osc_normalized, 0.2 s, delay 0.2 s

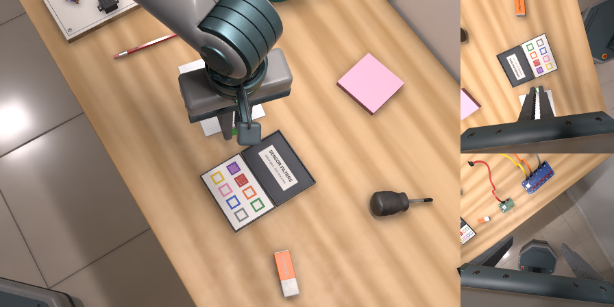R 595 94 1041, 0 0 -100, 0 -100 0, 128. L 486 555 859, -1 2 -100, -86 -51 0, 10. Camera 540 273 1561, -7 33 -94, 97 23 1

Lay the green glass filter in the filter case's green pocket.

[0.000, 0.000, 0.000, 0.000, 0.000, 0.000, -1.00, 0.093, -0.144, -0.036, -0.014, -0.001, 0.099, 0.86]
